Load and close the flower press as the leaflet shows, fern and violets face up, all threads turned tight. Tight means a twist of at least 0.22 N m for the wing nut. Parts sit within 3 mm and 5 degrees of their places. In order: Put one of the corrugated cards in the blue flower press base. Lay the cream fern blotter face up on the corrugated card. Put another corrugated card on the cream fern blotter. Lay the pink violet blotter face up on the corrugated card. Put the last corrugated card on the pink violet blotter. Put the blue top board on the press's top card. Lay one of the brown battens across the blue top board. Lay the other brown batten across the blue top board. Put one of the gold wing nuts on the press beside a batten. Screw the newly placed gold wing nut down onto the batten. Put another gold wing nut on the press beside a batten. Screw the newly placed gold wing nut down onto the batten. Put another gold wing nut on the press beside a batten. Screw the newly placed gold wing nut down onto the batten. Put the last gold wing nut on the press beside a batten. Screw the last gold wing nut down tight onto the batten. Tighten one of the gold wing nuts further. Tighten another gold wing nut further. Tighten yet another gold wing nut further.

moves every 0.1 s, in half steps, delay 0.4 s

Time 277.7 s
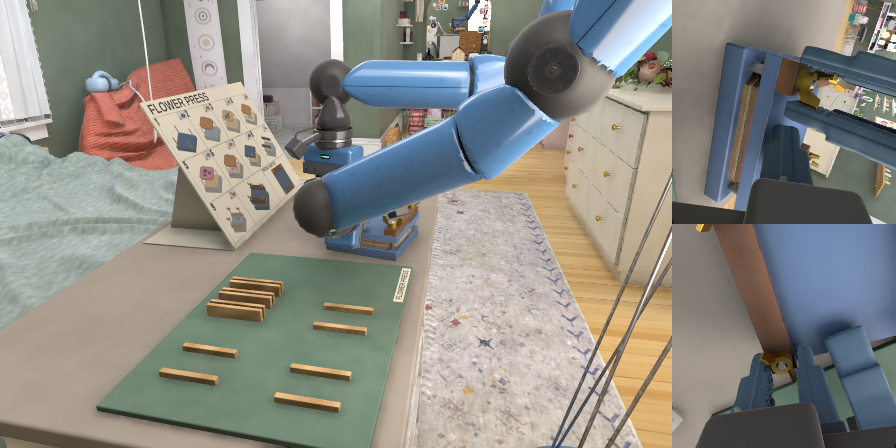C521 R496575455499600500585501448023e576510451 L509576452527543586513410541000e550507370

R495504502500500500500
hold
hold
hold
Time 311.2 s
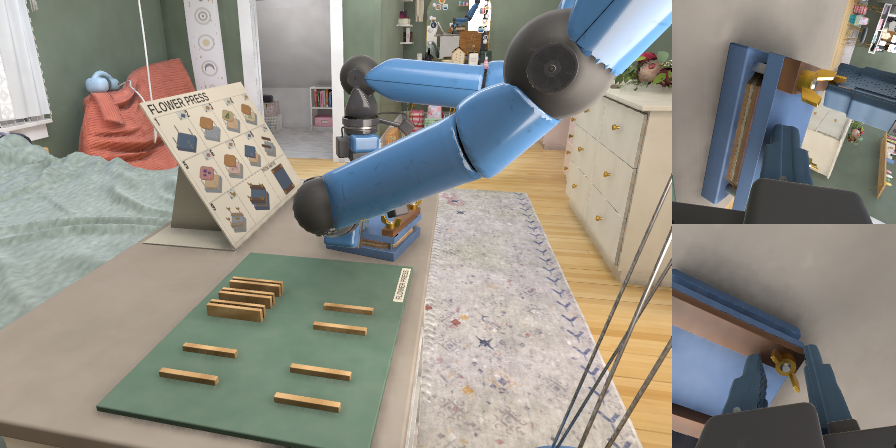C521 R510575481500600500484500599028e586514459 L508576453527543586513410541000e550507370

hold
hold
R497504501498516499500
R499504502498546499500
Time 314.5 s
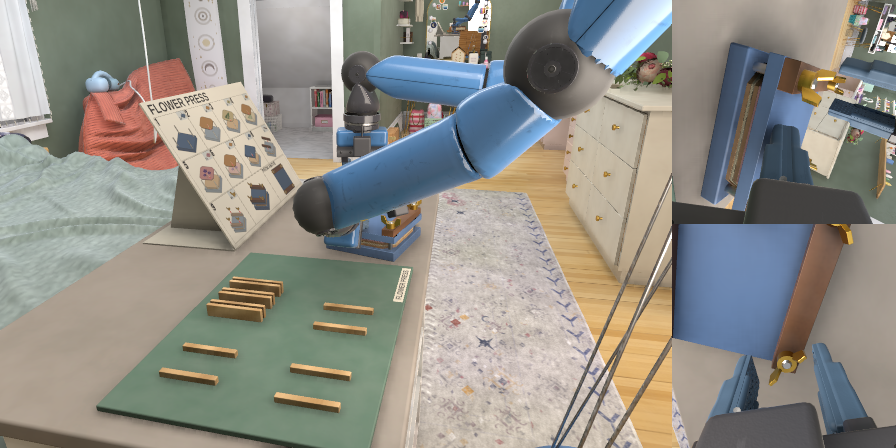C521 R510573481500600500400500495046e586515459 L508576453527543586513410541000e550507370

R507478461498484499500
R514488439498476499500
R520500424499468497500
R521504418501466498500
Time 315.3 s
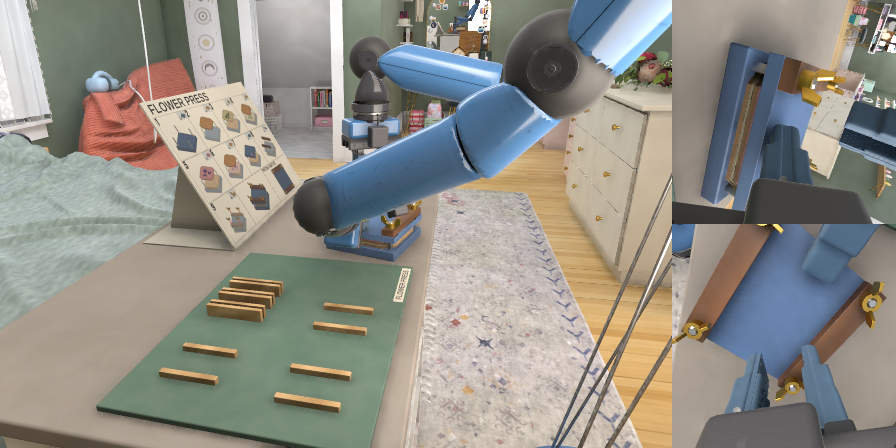C521 R515567465500600500407500463030e594518453 L508576453527543586513410541000e550507370

R506524463498484499500
R499530484
R496532498498498499500
R496528503
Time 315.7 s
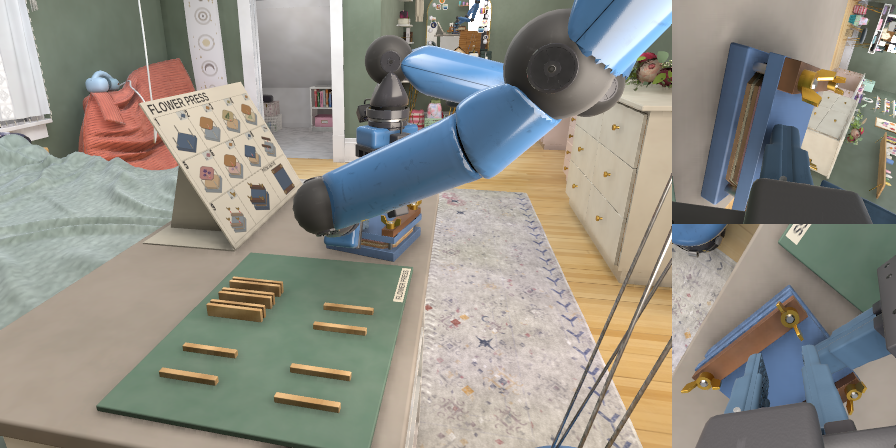C521 R520567447499600501419500441030e599519449 L508576453527543586513410541000e550507370

R496518503
hold
R495504502
R495504502500500500481
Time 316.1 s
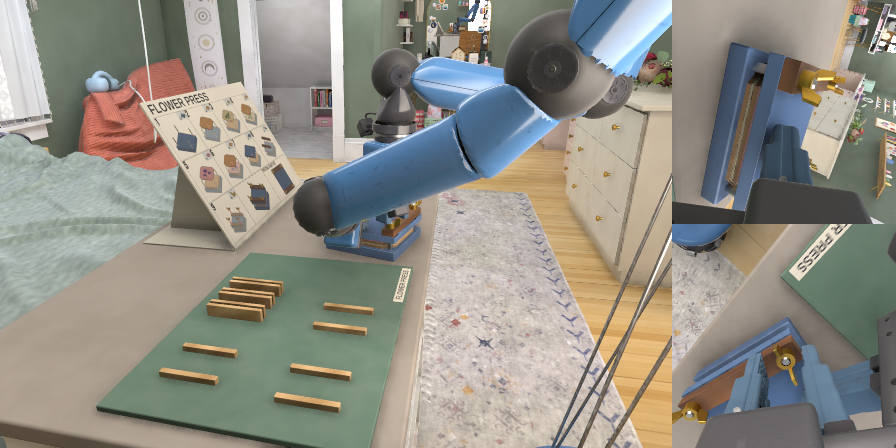C521 R521573444500600500422500437030e600520448 L508576453527543586513410541000e550507370

hold
hold
hold
hold
hold
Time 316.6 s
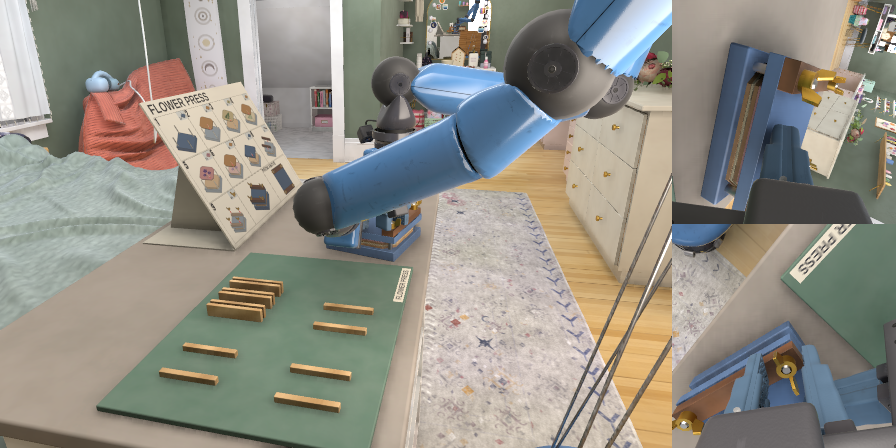C521 R521574443499600500422500437030e600520448 L508576453527543586513410541000e550507370

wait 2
R496502503499528497490
R496502503499554497500
R495502504501562498500
R497502505501564498500
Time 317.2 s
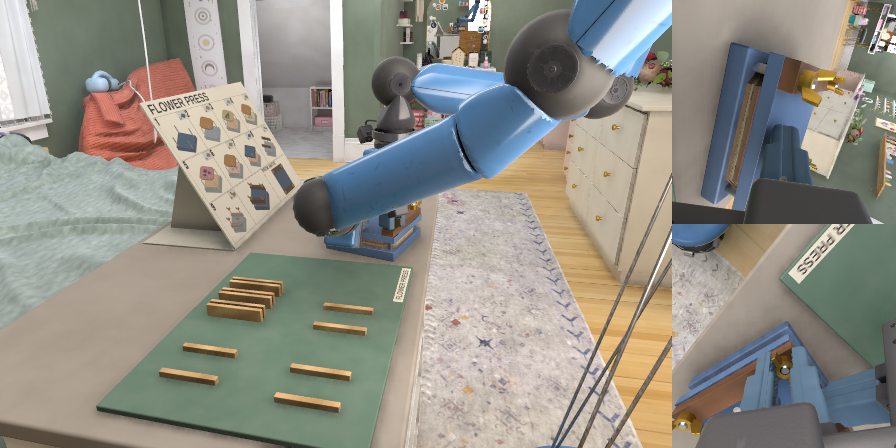C521 R521574443499600500422499437015e600520448 L508576453527543586513410541000e550507370

R497502505501564498500
R497502505501564498500
R499502506501566498500
R499502506501566498500
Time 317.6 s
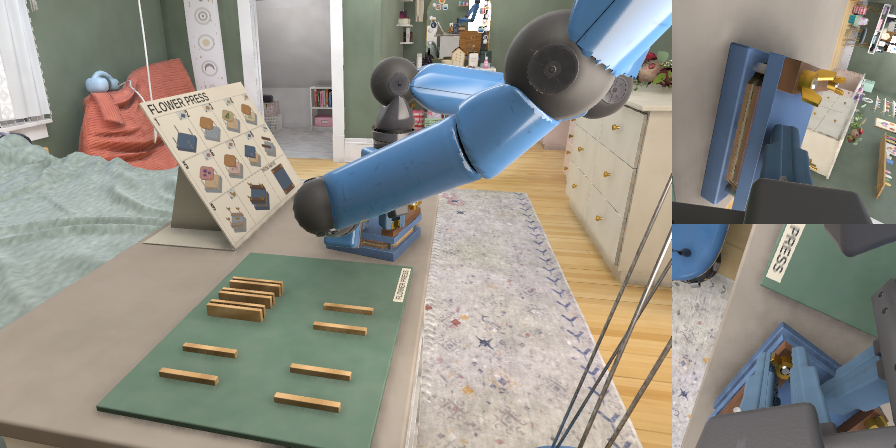C521 R521574443499600500403499477014e600520448 L508576453527543586513410541000e550507370

R500502504501564498500
R502502505499564497500
R502502505499564497500
R502502505499564497500
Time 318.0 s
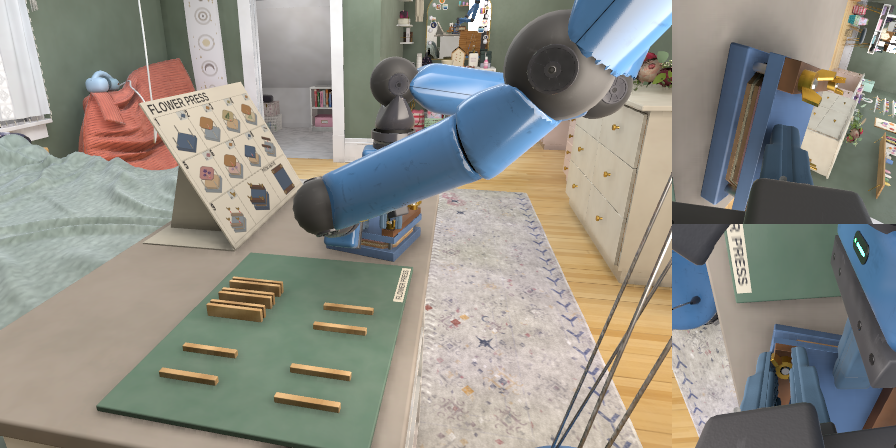C521 R520574443499600500403499525014e600520448 L508576453527543586513410541000e550507370

R503502504499558497500
R503502504499548497500
R503502504500538496500
R504502505500530496500
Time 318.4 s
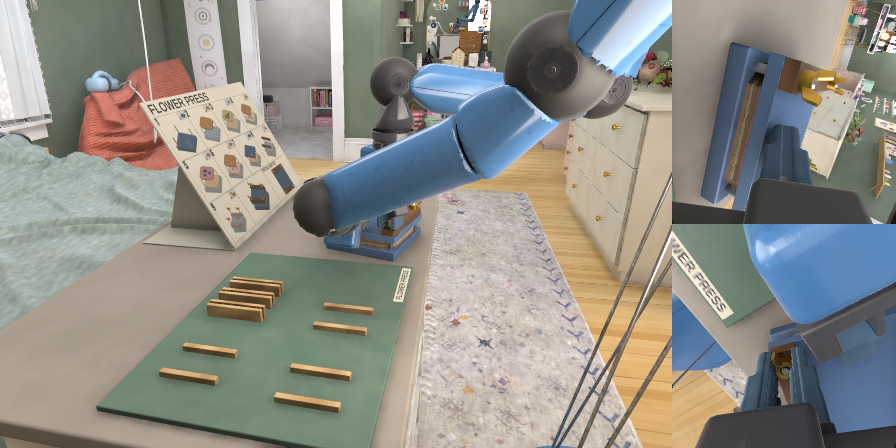C521 R520574443499600500426499567014e600520448 L508576453527543586513410541000e550507370

hold
R505502503500506496500
hold
hold
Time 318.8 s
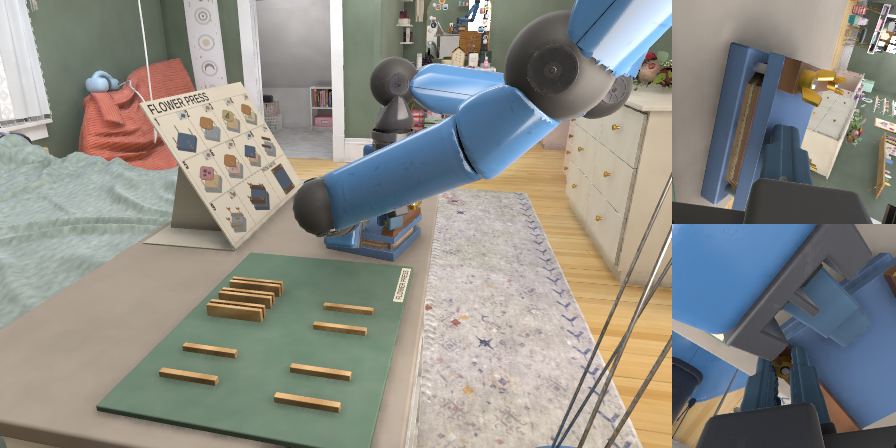C521 R520574443498600500448499586014e600520448 L508576453527543586513410541000e550507370

R505502503499534497500
R505502503499564497500
R505502503498574495500
R504502502498576495500
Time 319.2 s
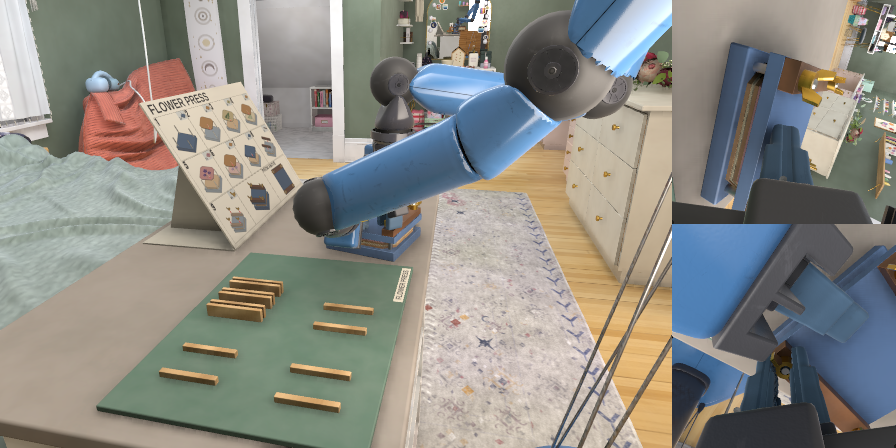C521 R520574443498600500450499587014e600520448 L508576453527543586513410541000e550507370

R504504500497576496500
R504504500497576496500
R504504500497568496500
R503504499497558496500
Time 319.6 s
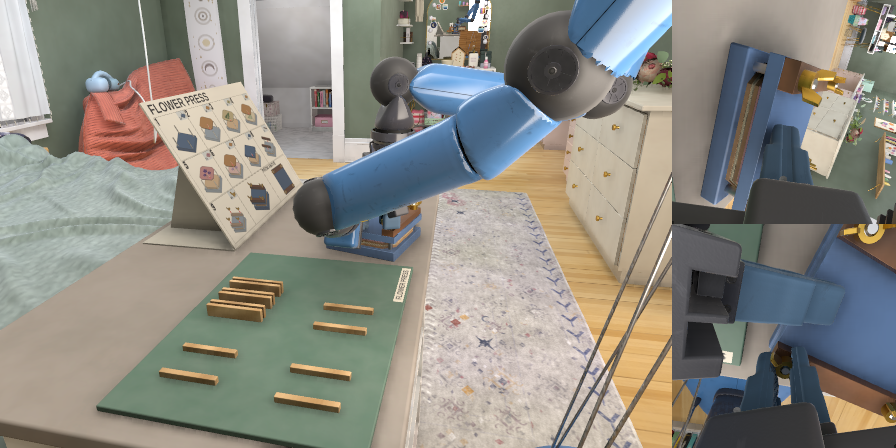C521 R520574444499600501499499600014e600520448 L508576453527543586513410541000e550507370

R503504499499548497500
R503502499498536499500
R503502499496522498500
hold
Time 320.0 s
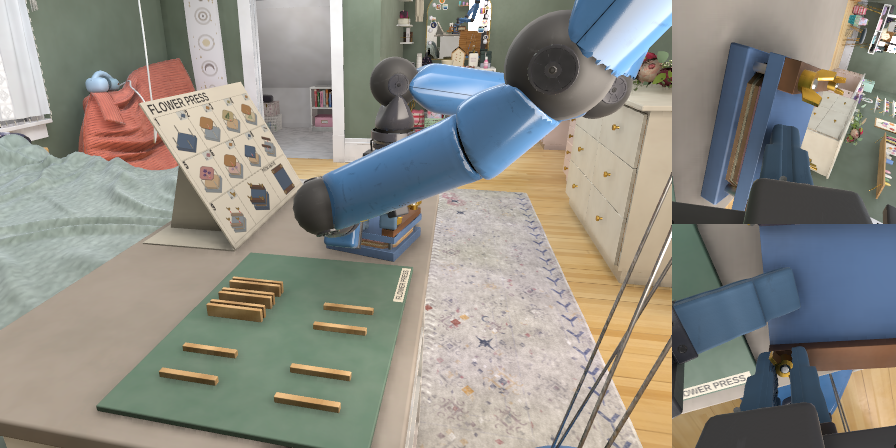C521 R520574444499600501545500589015e600520448 L508577453527543586513410541000e550507370

hold
R503504499499550497500
R503504499499586497500
R501504498496562498500
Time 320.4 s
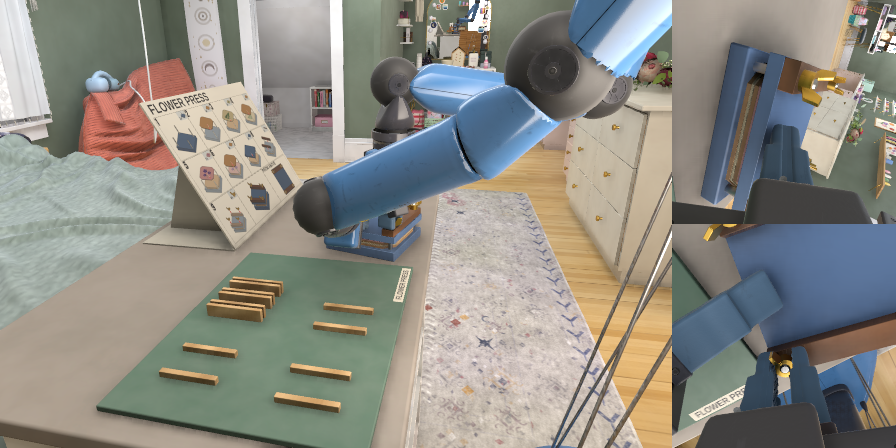C521 R520574444499600501558500581015e600520448 L508577453527543586513410541000e550507370

R501504498496526498500
hold
hold
R501504498499546497500
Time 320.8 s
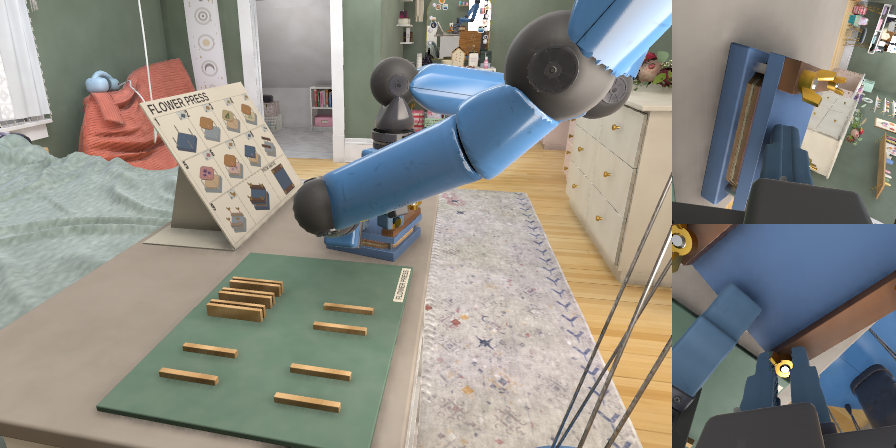C521 R520575444499600501584500554015e600520448 L508577453527543586513410541000e550507370

R501504498499582497500
R501504498496562498500
hold
hold
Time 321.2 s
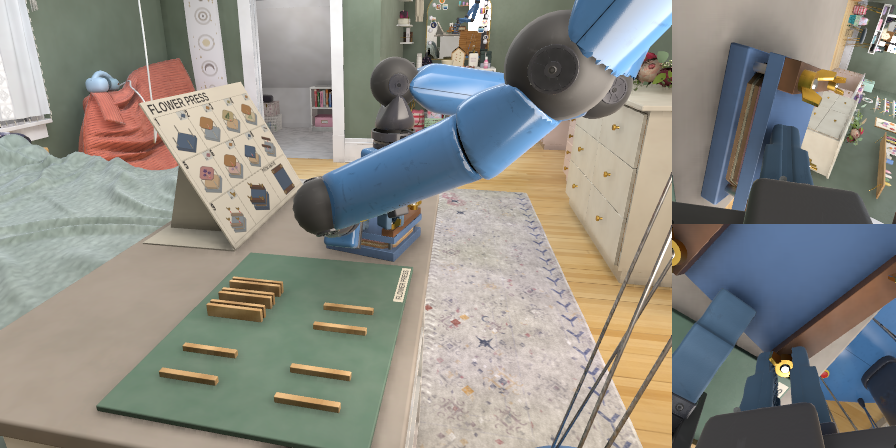C521 R520575444499600501591500541015e600520448 L508577453527543586513410541000e550507370

hold
R501504498498550499500
R501504498498584499500
R501504498496562498500
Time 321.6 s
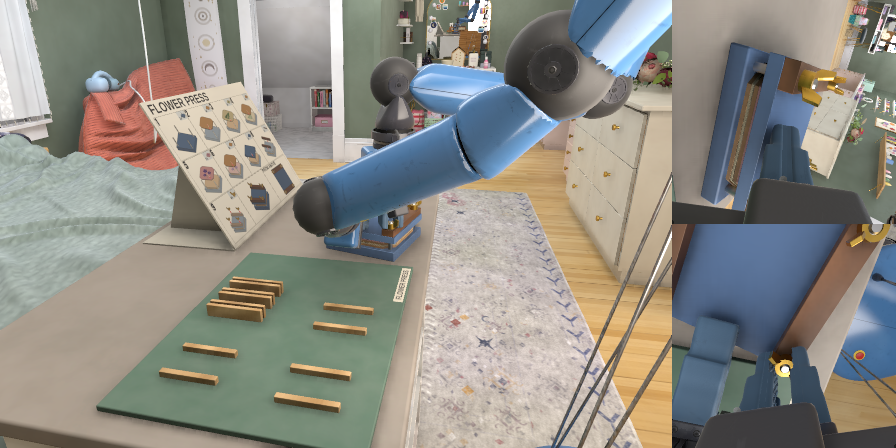C521 R520575444499600501599501517015e600520448 L508577453527543586513410541000e550507370

hold
hold
hold
R501504498498548499500
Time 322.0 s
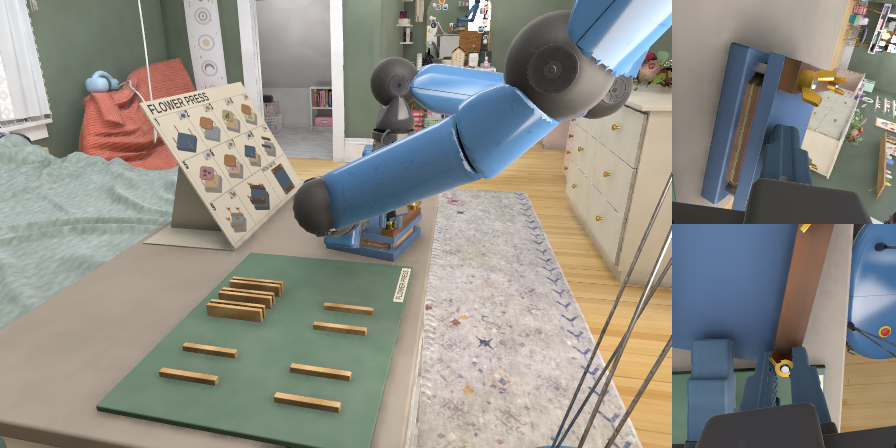C521 R520575444499600501598501480015e600520448 L508577453527543586513410541000e550507370

R501504498498584499500
R501504498496562498500
R500504500496526498500
R500504500499512497491
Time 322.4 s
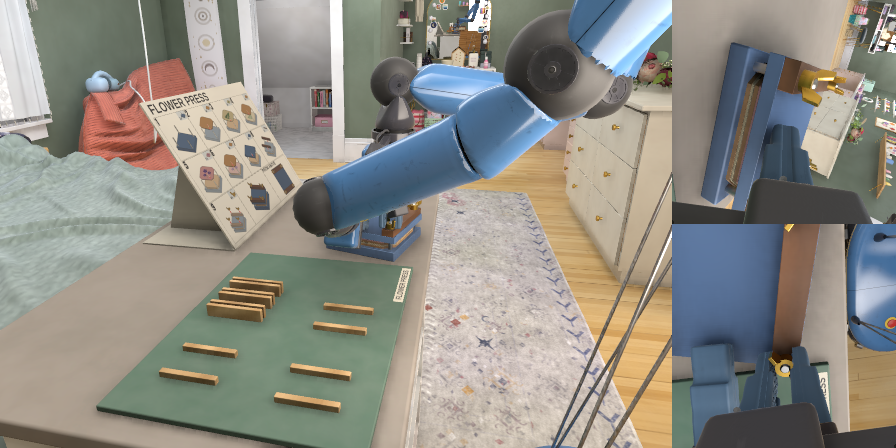C521 R520575444499600501594501466015e600520448 L508577453527543586513410541000e550507370

R500504500499510497491
R500504500498508499491
hold
hold
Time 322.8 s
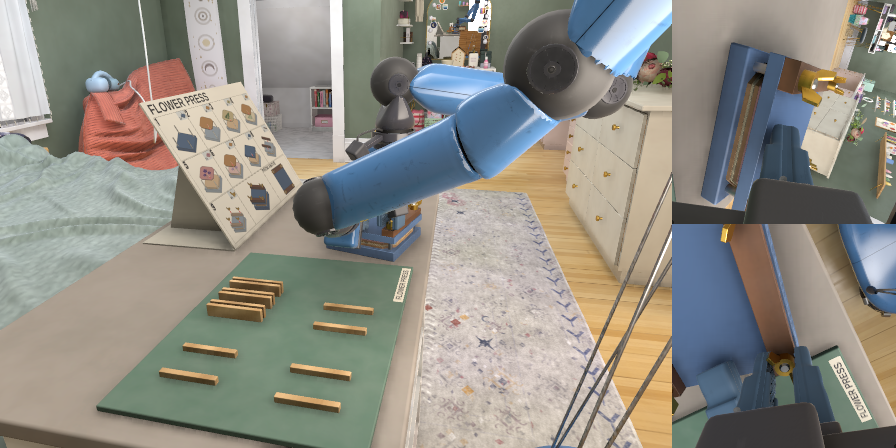C521 R520575444499600501583501445019e600520448 L508577453527543586513410541000e550507370

R500504500499534497500
R500504500499556497500
R499504502498544499490
R501504503498520499490
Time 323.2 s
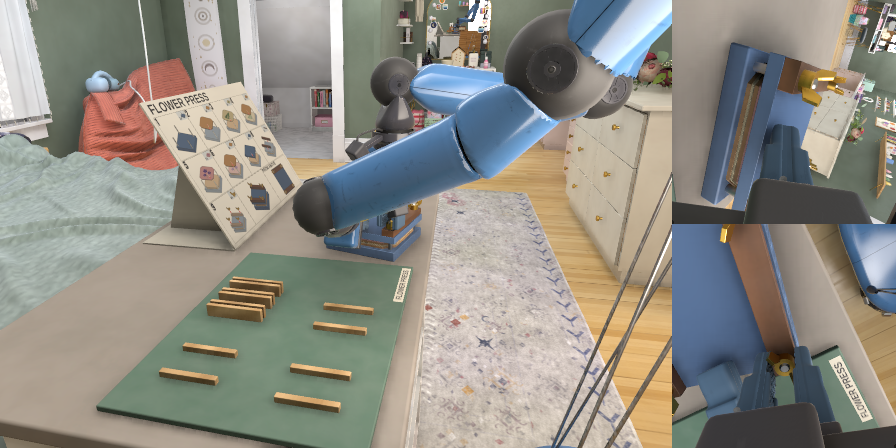C521 R520575444499600501583501445019e600520448 L508577453527543586513410541000e550507370

R503504504499510497490
R503504504499508497490
R496502503500500500490
hold
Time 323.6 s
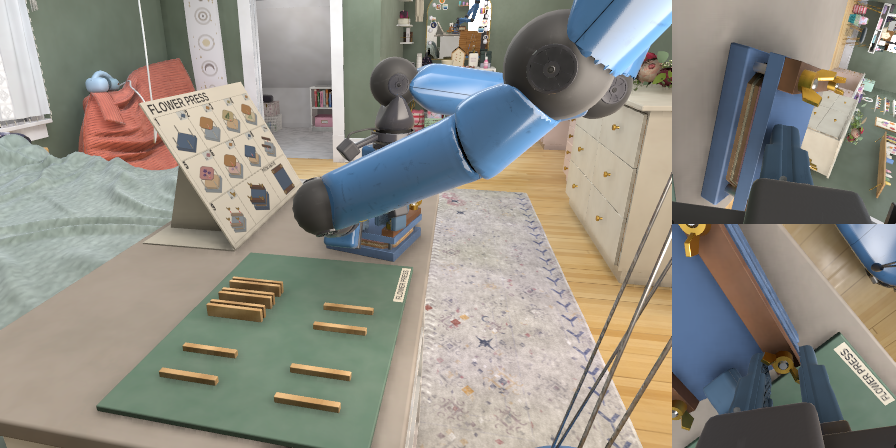C521 R520575443499600500569501427026e600520448 L508577453527543586513410541000e550507370

hold
hold
R496502503500500500500
hold
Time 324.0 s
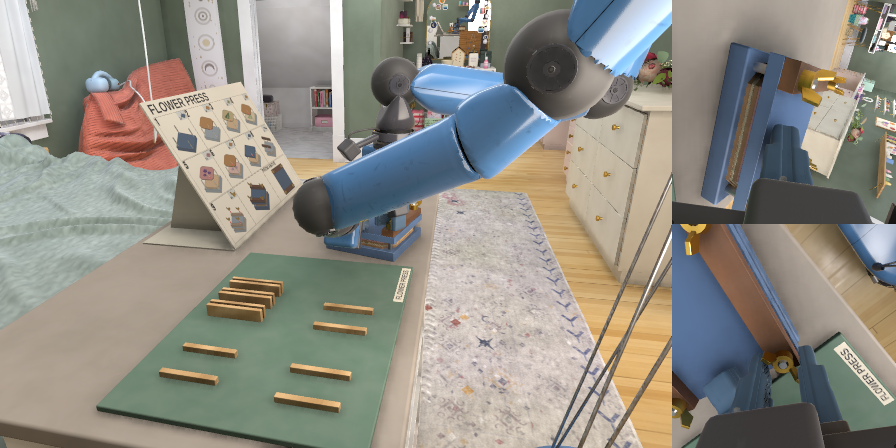C521 R520574443498600500570502429025e600520448 L508577453527543586513410541000e550507370

hold
R496502503499504497490
R496502503499504497510
R498504504500488496500
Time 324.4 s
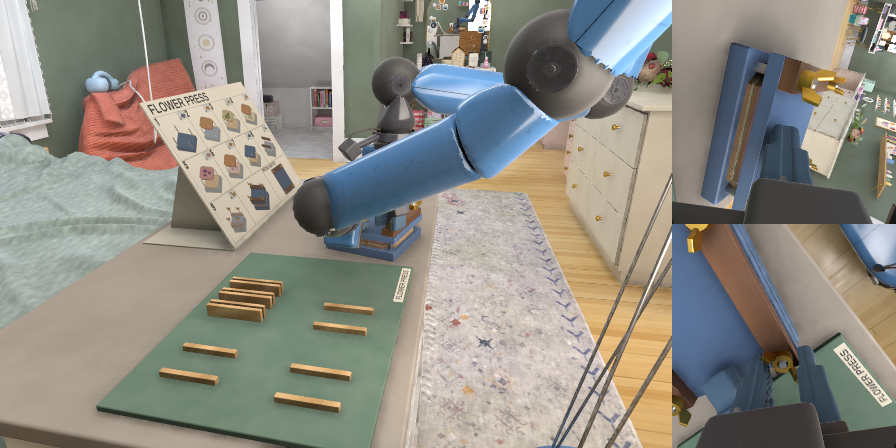C521 R520574443497600500571502430024e601520448 L508577453527543586513410541000e550507370

R502504505500446496500
R503504508499440497500
R498502504498470499500
R496502503500492500490
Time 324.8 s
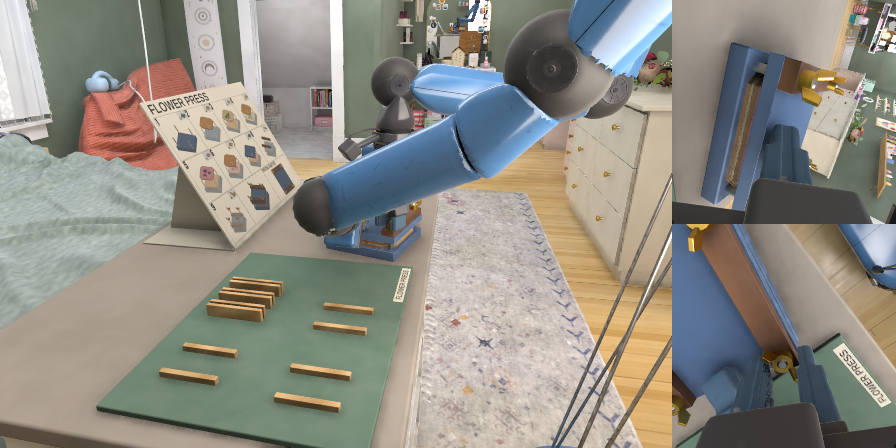C521 R520575443499600500575501434023e600520448 L508577453527543586513410541000e550507370

R495504502
hold
R495502502499502497474
hold
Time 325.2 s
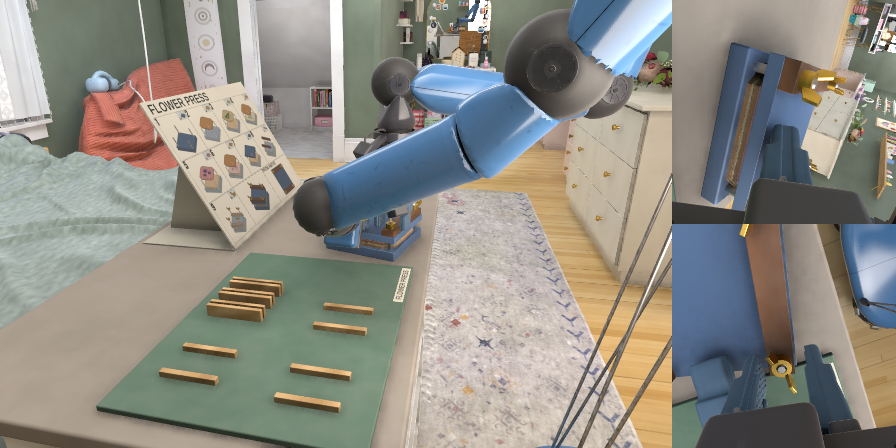C521 R521574444499600500591501458034e600520448 L508577453527543586513410541000e550507370

hold
hold
hold
R500504500500520500500
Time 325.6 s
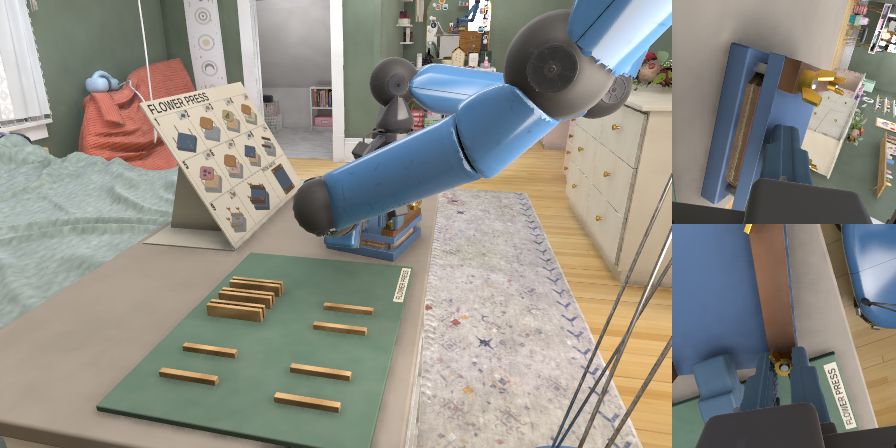C521 R520575444500600500590500457014e600520448 L508577453527543586513410541000e550507370

R500504500500550500500
R499504502499552497500
R500504504499530497500
R500504504
hold
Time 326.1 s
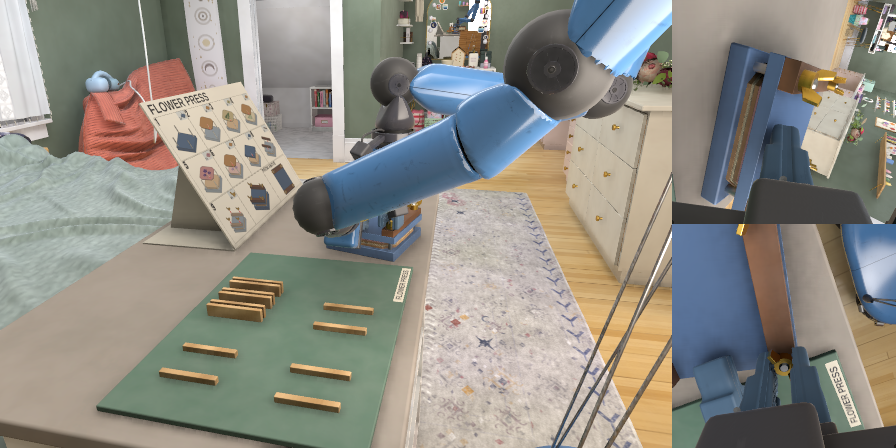C521 R520575443499600500583501445019e600520448 L508577453527543586513410541000e550507370

R496502503500500500500
hold
hold
hold
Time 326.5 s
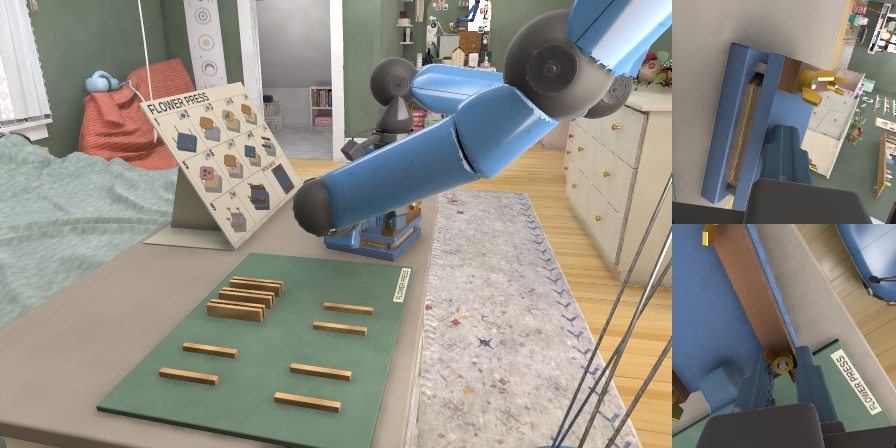C521 R520575443499600500577501437021e600520448 L508577453527543586513410541000e550507370

hold
R496502503500500500500
hold
hold
hold
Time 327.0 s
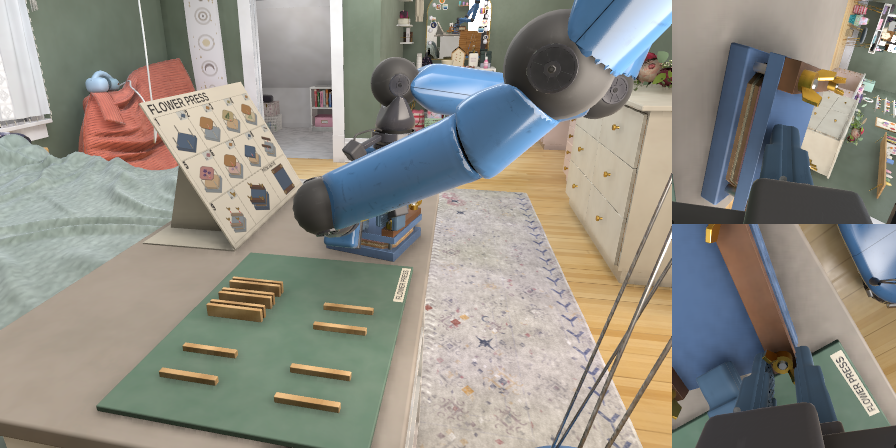C521 R520575443499600500579501439020e600520448 L508577453527543586513410541000e550507370

R500504504498488495510
R502504505498464495515
R501504507499470497500
hold
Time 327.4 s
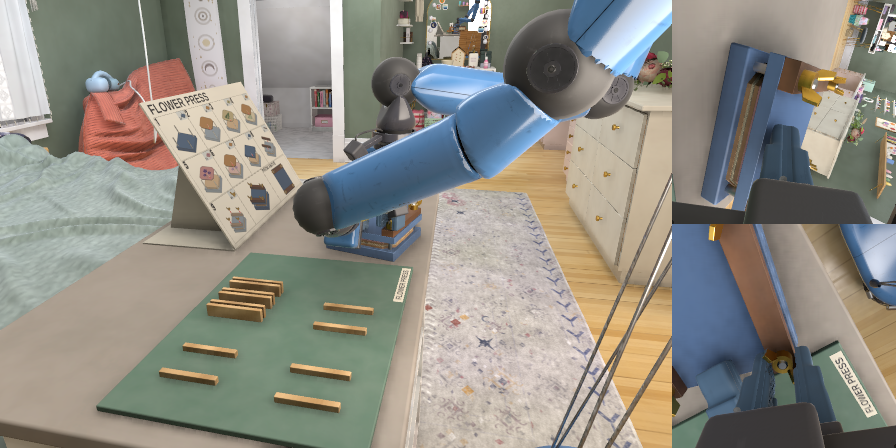C521 R520575443498600501580502441019e600520448 L508577453527543586513410541000e550507370

hold
R495502502
R495494502 L504524497
R496484503500500500500 L501516498
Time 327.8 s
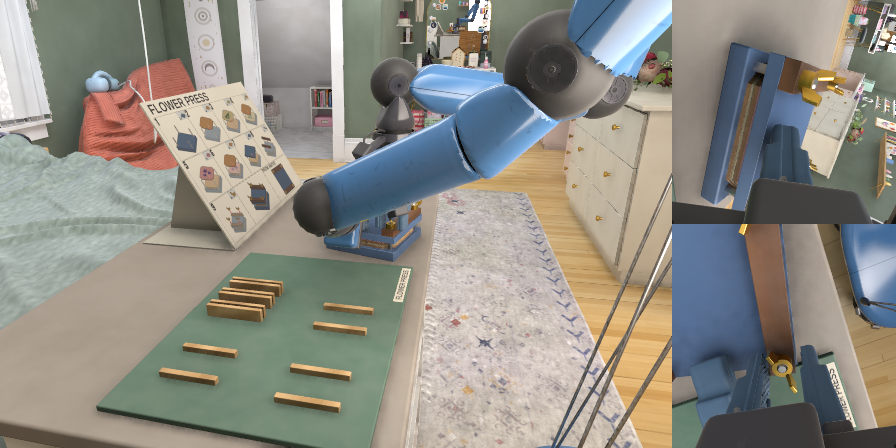C521 R521575444500600500590500457034e600520448 L508577453527543586513410541000e550507370

R498468504501500503500 L500506500
R504456505501500507526 L500496500
R515452510500500518500 L500494500
R526448518499500527500 L500494500
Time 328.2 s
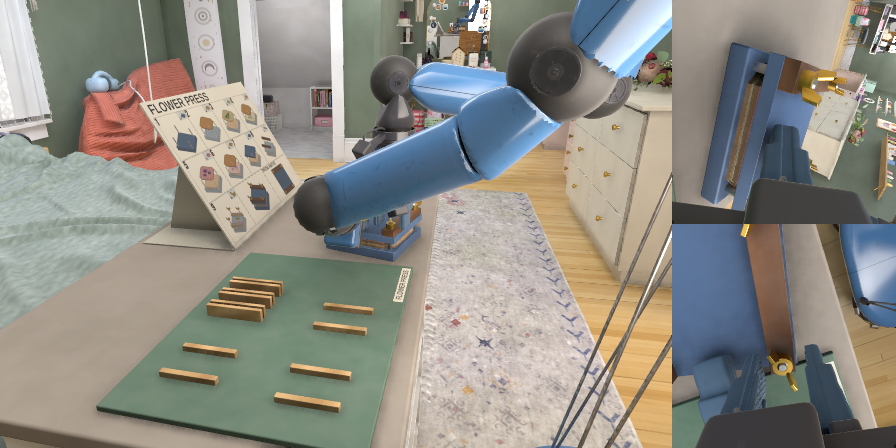C521 R521573444500600500590500456034e600520448 L508577453527544586513410542000e551508369

R543442525500500530500
R555436529501500528500
R554442526502500522500
R545456522502500513500
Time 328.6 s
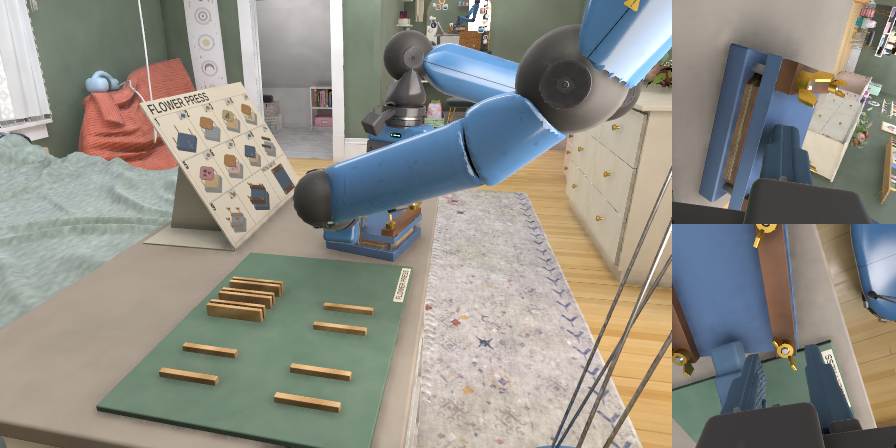C521 R523562446487599500589512456034e609521449 L508576453526546585513411544000e554510368

R526476511 L498496495
L496486491
L495472484
L496462478
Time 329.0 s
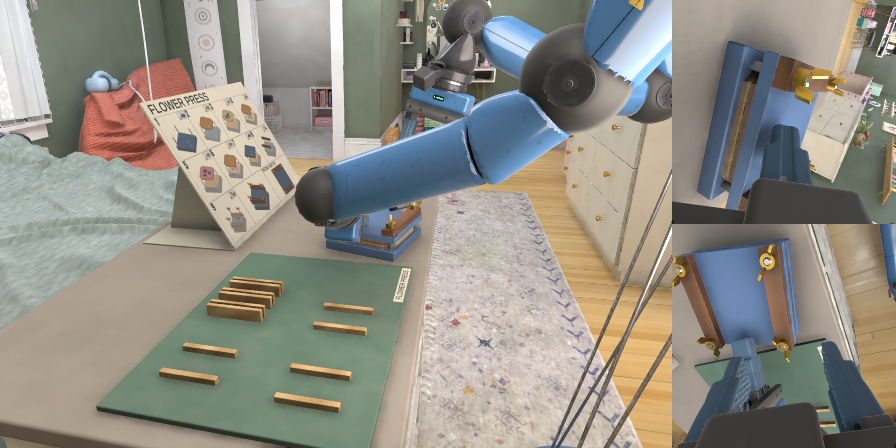C521 R535549452471596501586527457060e627522449 L508575453526547585514412545000e554510368

L500458475494498503500
L507456474487494507540
L519456469478492511540
L527456462472490515540
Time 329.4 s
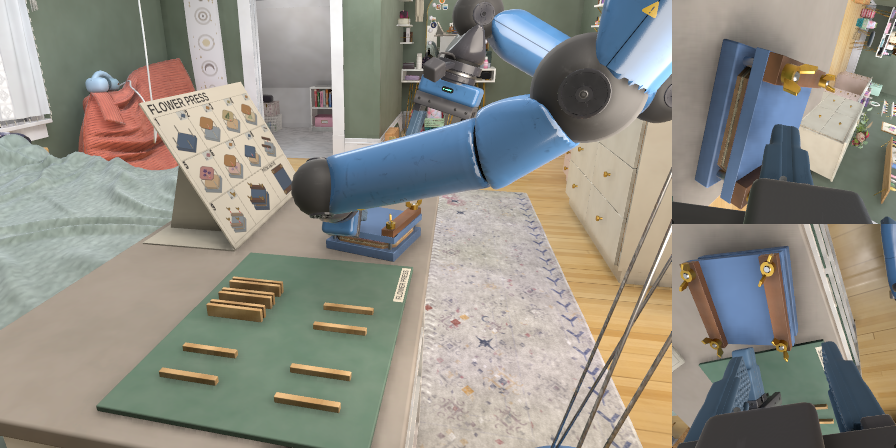C521 R536548452471596501586527457060e627522449 L507570449525547585514412545000e558512364

L529454454471488516540
L527454449472488515540
L523458449476490512540
L520464454480494508500
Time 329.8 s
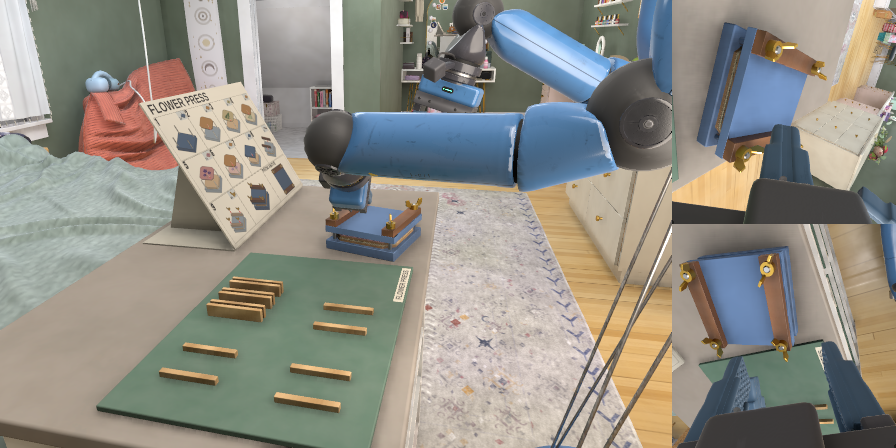C521 R536548452471596501586527457060e627522449 L511560442516562577517421559006e571518358

L512478473489498503500
hold
hold
hold
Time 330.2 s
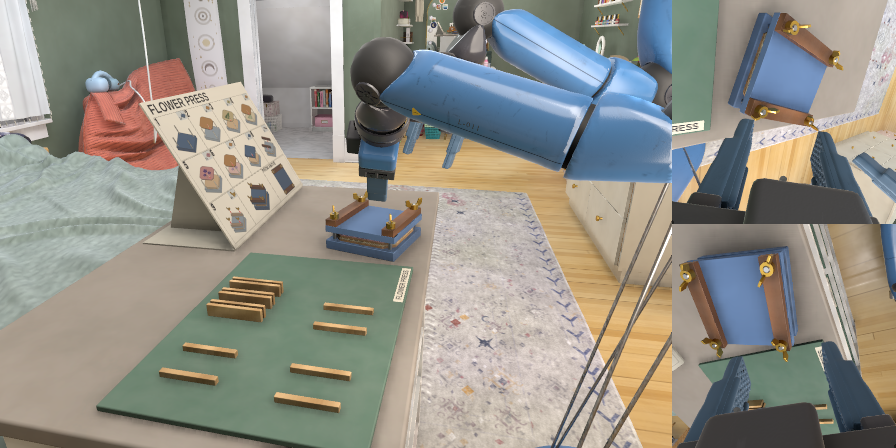C521 R536548452471596501586527457060e627522449 L516550431503576565519436574061e581521352

hold
hold
hold
hold
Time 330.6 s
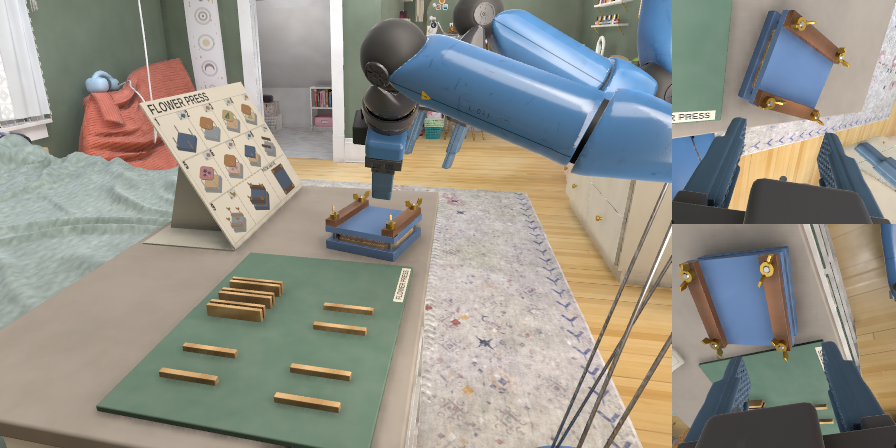C521 R536548452471596501586527457060e627522449 L516549430503577564519437575060e582521352

hold
hold
hold
hold
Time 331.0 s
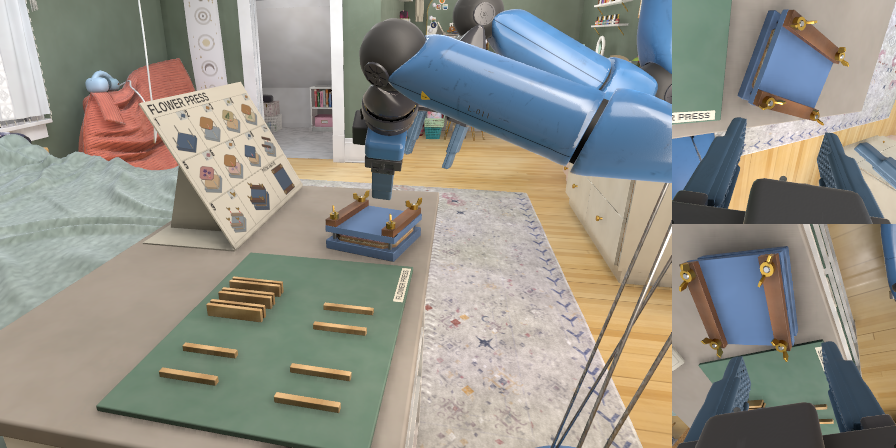C521 R536548452471596501586527457060e627522449 L516549430503577564519437575060e581521352

hold
hold
hold
hold
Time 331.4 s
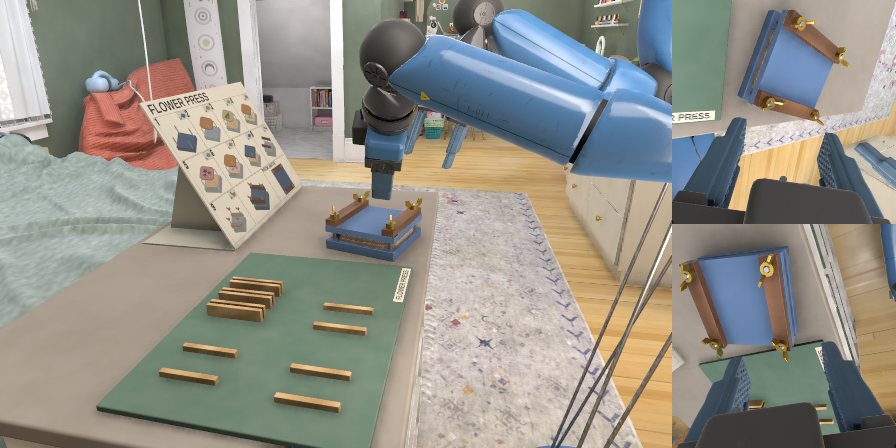C521 R536548452471596501586527457060e627522449 L516549430503577564519437575060e581521352

done
